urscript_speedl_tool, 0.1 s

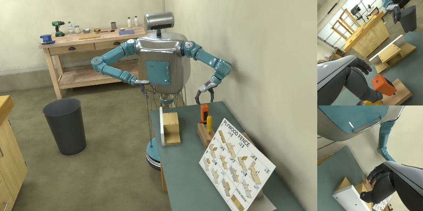R -127 872 1796, 39 82 -43, 90 -43 0, 40, tips 15 20 125, 21 74 125, 4 75 125. L 218 799 1498, 0 100 0, 99 0 16, 64, tips 15 -7 124, 21 -86 125, 4 -87 125. Base. Camera 1055, -4 47 88, 100 8 0

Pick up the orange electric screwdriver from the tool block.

speedl(in_tool([0.000, 0.000, 0.000, 0.00, 0.00, 0.00]), a=5) # right
rq_move(149) # right
set_thumb([0.000, 0.000, 0.000]) # right
set_index([0.000, 0.000, 0.000]) # right
set_middle([0.000, 0.000, 0.000]) # right
speedl(in_tool([0.007, -0.019, 0.090, 0.00, 0.00, 0.09]), a=5) # left
rq_move(83) # left
set_thumb([0.000, 0.000, 0.000]) # left
set_index([0.000, 0.000, 0.000]) # left
set_middle([0.000, 0.000, 0.000]) # left
set_base([0.000, 0.000, 0.00])
